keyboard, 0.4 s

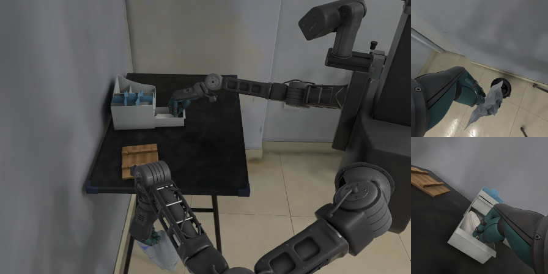R -117 926 1361, -37 93 -3, -92 -37 -9, 0, tips 10 40 126, 23 47 125, 6 55 127, -10 43 56. L -143 883 687, 25 91 34, 53 -42 74, 0, tips 16 -44 125, 22 -54 127, 4 -44 123, -12 -47 122. Base. Camera 1737, 1 61 79, 100 -2 0

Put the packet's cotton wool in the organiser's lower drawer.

R> f2 l2
